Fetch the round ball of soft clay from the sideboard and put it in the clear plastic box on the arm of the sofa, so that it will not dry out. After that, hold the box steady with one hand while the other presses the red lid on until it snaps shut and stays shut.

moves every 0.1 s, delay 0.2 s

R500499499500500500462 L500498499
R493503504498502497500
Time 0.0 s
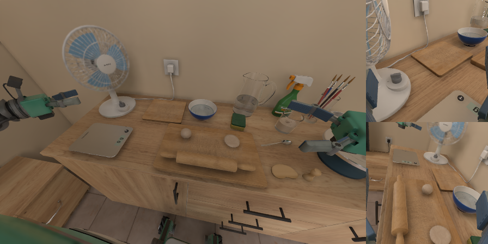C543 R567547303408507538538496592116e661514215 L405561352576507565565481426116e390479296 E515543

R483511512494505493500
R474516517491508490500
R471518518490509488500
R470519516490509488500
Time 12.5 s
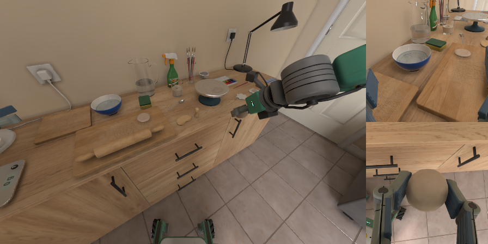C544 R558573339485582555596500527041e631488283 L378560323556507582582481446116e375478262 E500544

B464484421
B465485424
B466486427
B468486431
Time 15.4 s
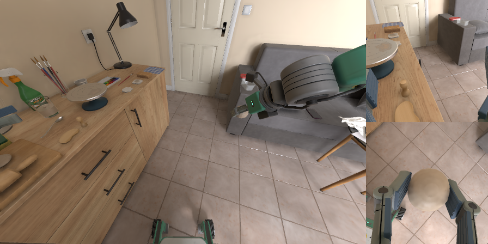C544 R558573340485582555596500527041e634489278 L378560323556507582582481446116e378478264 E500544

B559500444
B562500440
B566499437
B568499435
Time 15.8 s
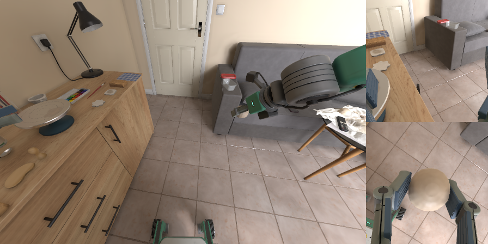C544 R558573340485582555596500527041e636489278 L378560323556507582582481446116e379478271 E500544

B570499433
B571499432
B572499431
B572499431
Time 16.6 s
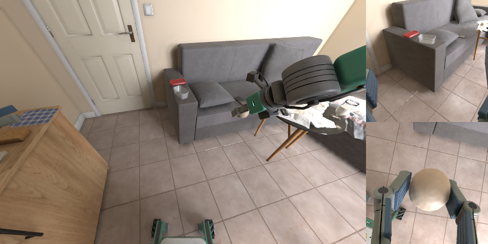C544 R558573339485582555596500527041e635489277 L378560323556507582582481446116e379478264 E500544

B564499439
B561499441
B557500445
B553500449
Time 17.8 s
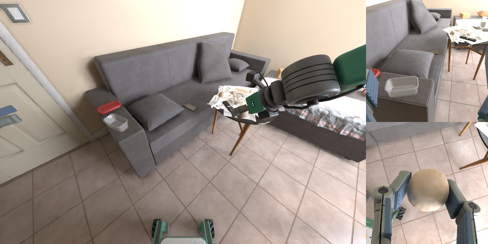C544 R558573339485582555596500527041e634488277 L378560323556507582582481446116e378478265 E500544

B502501497
B501505499
B502511497
B502518494
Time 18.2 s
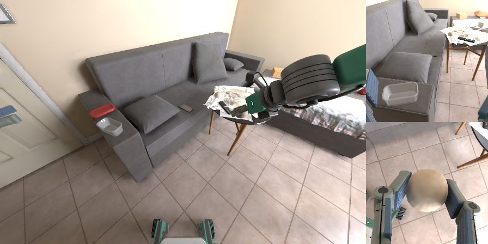C544 R558573339485582555596500527041e634488277 L378560323556507582582481446116e377478263 E500544

B503524492
B505530490
B506536488
B507541486
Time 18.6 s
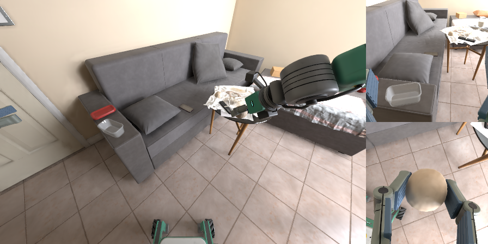C544 R557573340484582555596500527041e630488277 L377560323556507582582482446116e374478265 E500544

B508545484
B508549482
B509553481
B510558480
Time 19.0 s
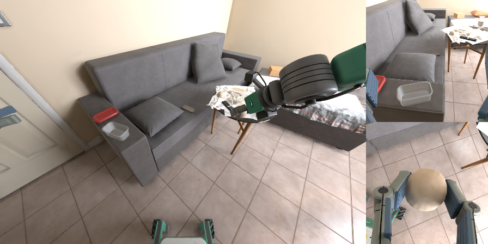C544 R557573340485582555596500527041e630488277 L377560323556507582582481446116e374478265 E500544

B511562479
B511564478
B511567477
B512569476
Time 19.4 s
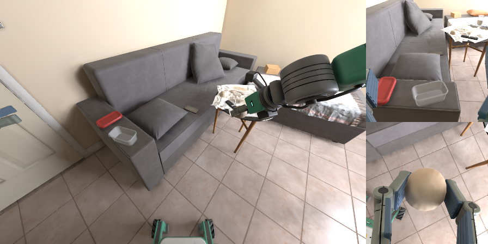C544 R557573340485582555596500527041e632488278 L377560323556507582582481446116e376478264 E500544

B513570475
B513571475
B512571475
B512571475
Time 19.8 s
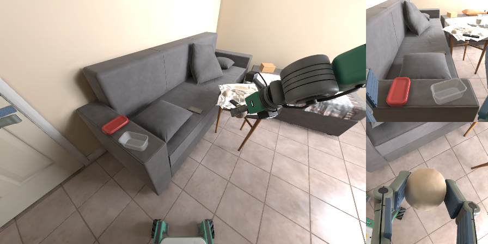C544 R557573340485582555596500527041e633488278 L377560323556507582582481446116e377478264 E500544

B512570475
B512569476
B512567477
B512565477
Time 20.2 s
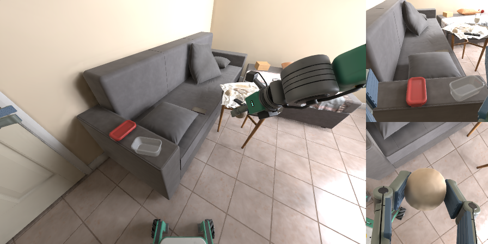C544 R558573340485582555596500527041e634488277 L378560323556507582582481446116e377478264 E500544

B511562478
B510559480
B509555481
B508550482
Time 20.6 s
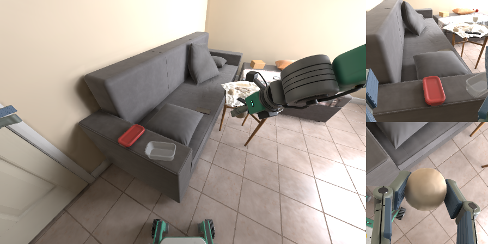C544 R558573340485582555596500527041e634488277 L378560323556507582582481446116e378478264 E500544

B508545484
B507541486
B506536488
B505530489
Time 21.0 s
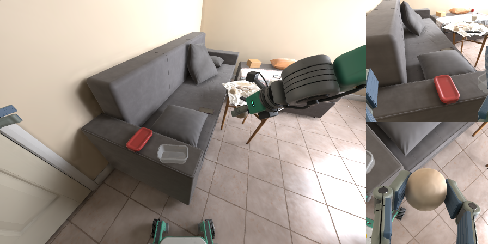C544 R558573340485582555596500527041e635489277 L378560323556507582582481446116e379478264 E500544

B504524491
B503519494
B502513496
hold
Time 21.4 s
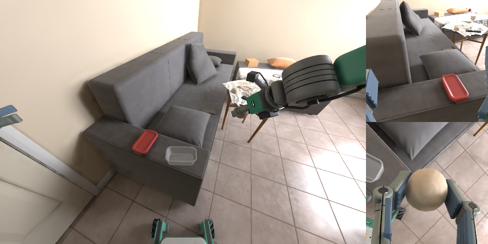C544 R559573339485582555596500527041e636489277 L379560323556507582582481446116e379478264 E500544

hold
hold
hold
hold
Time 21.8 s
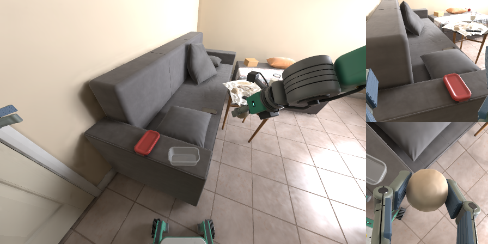C544 R559573339485582555596500527041e636489277 L379560323556507582582481446116e379477264 E500544

hold
hold
hold
hold
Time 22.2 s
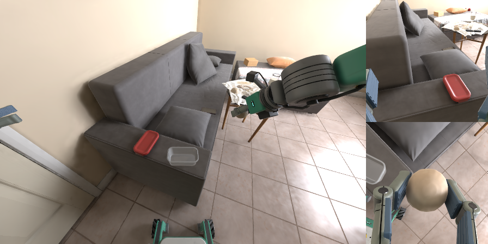C544 R558573340485582555596500527041e634488277 L378560323556507582582481446116e377478264 E500544

hold
R491506497499501500500 L512509505497499503500
R480513495499503500500 L524520511494499505500
R474518495498504500500 L531528515491499507500
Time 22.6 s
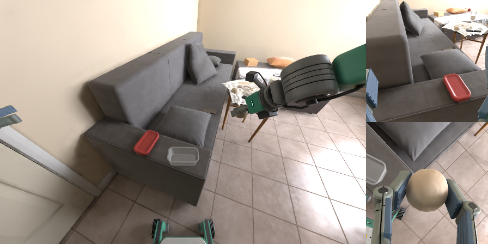C544 R558573340485582555596500527041e634488277 L378560323556507582582481446116e377478264 E500544

R471521495498505500500 L535531516490498508500e522503528
R469522494498505500500 L537531516490498508500e525504530
R468522493498505500500 L536532516490498509500e526505530
R468522493498505500500 L535532516490498509500e528506530
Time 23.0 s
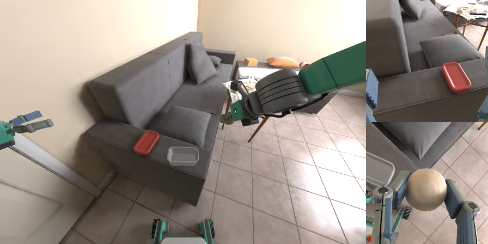C544 R547581338489584554598500521041e621489289 L390572329553522582585483450116e384479273 E500544

R468522493497505500500 L536531516489499508500e531508530
R468522493497505500500 L537532516489499508500e535509529
R468522493498505500500 L536531516490498509500e538511528
R468522493498504500500 L535531516490498509500e542512528
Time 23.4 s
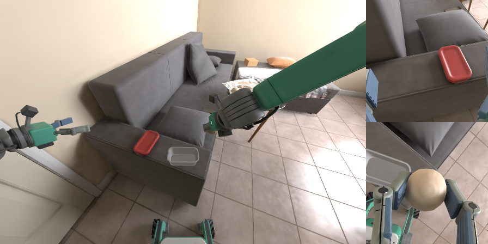C544 R532591335493586551599500513041e603493301 L405587337547541578588486454116e396482286 E500544

R469521493498504501500 L536531516490498508500e545514526
R470523494498505501500 L536532516490498508500
R472526496498505500500 L536531516490498508500
R477527499498503500500 L535530516490498508500
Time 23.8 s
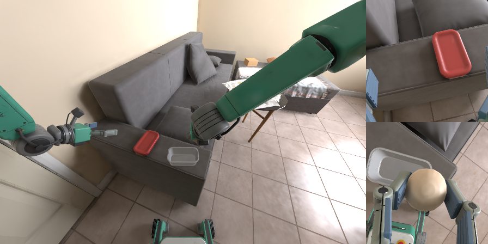C544 R516603332497588548600500505041e581503310 L423604346538560570591491459116e419489300 E500544

R482528501499502500500 L534530515490498509500
R489528503500502500500 L532528514491499508500
R494527505 L529525512492499507500
R498523506500500501500 L525521511493499506500
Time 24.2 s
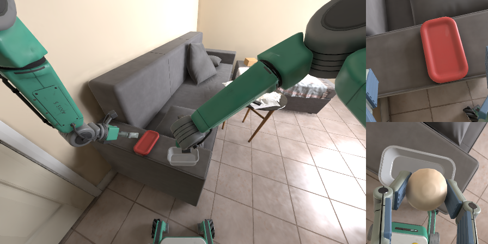C544 R507614332500589546600500500041e572512313 L436617352529573562593496462116e434494304 E500544

R501519505 L521516509495499505500
R501510502 L512508504497499503500
hold
L500498499
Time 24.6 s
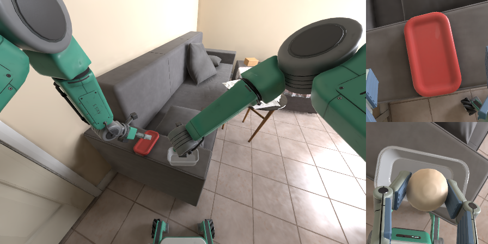C544 R505626334501589545600500499041e568521315 L447627358521581554593500464116e447501307 E500544

hold
hold
hold
L500497499
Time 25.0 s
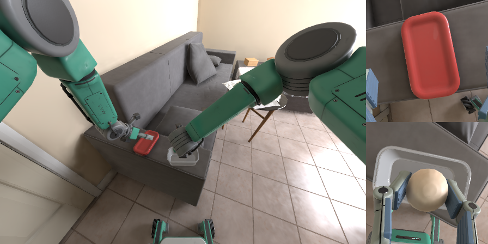C544 R505627335500589546600500499041e567522315 L448628358520582554593500464116e448502307 E500544

hold
L501497499
hold
hold
hold
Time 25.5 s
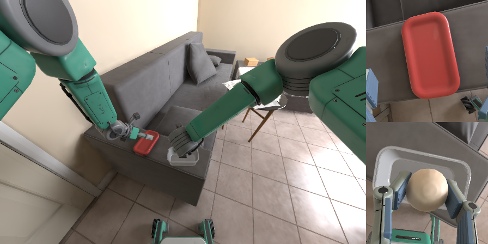C544 R505626335500589546600500499041e567521315 L448628358520582554593500464116e448501307 E500544

R500513502
R500528504
R500534503
R500532502500500500500
R500528500
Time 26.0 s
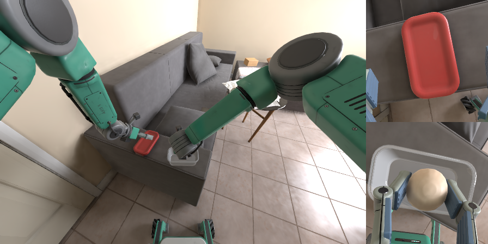C544 R505633336500589545600500499041e566527316 L448628358520582554593500464116e448501307 E500544

R501523499
R501517499
R500513499
hold
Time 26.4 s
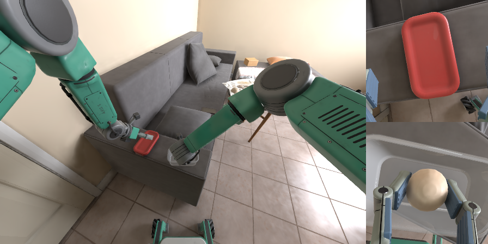C544 R505646336501589545600500499041e564537316 L448628358520582554593500464116e448501307 E500544

R501500499
hold
hold
R501499499500500500534
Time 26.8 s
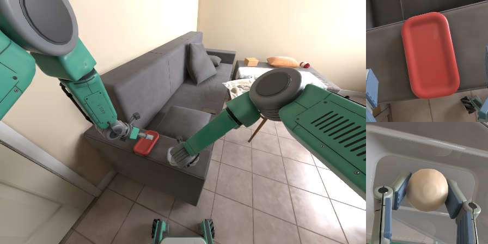C544 R504650336501589545600500499041e563541316 L448628358520582554593500464116e448501307 E500544

hold
hold
hold
hold
hold
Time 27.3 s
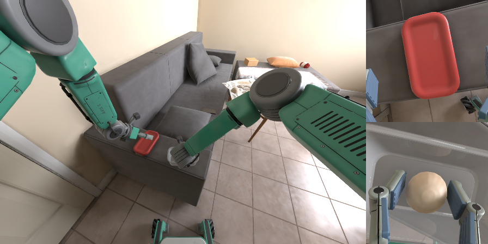C544 R505650336501589545600500499064e563541316 L448628358520582554593500464116e448501307 E500544

R500496499
R500482498
R501467496
R501455494e507464499 L501498499
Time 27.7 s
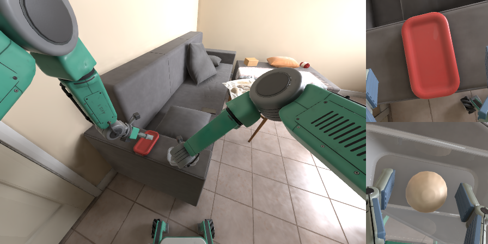C544 R504650336501589545600500499075e563541316 L448628358520582554593500464116e448501307 E500544

R502451494500499500500e508460497
R508456496502494502500 L502498500
R514467498504488504500 L502499500
R517479500506485505500
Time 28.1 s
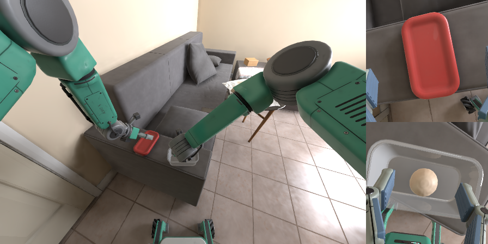C544 R505633335500589546600500500075e566526315 L448628358520582554593500464116e448502307 E500544

R518488500506483506500
R518494500505483506500 L502498499
R518496501505484506500
R518497501506484506500 L501499500
